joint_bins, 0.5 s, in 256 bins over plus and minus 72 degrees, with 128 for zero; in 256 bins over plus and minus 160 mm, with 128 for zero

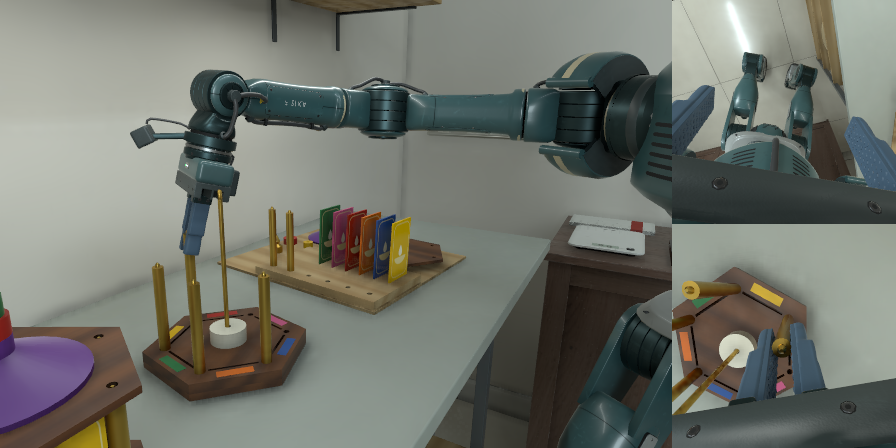R joints 89 51 -83 64 -96 81 12, 608 -415 142, 25 0 -97, 0 -100 0, 13. L joints 153 11 -112 77 -29 101 -121, 352 26 451, 0 0 -100, 0 -100 0, 110. Torso joints 379. Base. Camera 750 254 345, -47 -84 -26, -87 49 1

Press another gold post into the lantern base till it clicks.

125 128 128 128 128 125 128 0 128 128 128 128 128 128 128 255 128 128 128 128
